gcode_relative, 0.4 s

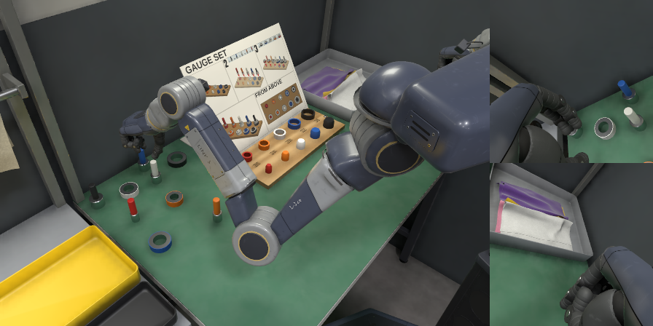R 450 -296 1033, 9 0 -100, 99 -4 9, 0, tips 21 44 80, 17 48 124, 6 43 74, -10 40 66, -22 39 60. L 443 557 1025, 9 8 -99, -78 -61 -12, 28, tips 15 -25 124, 24 -68 125, 7 -69 125, -10 -40 66, -22 -39 59. Base. Camera -311 602 1602, 71 -27 -65, -36 -93 0

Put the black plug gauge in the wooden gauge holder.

T1 G91 G1 X-1.1 Y-0.2 Z0.4
T2 G91 G1 X24.6 Y80.4 Z-23.7 A0.2 B-0.5 C8.6 S29.5
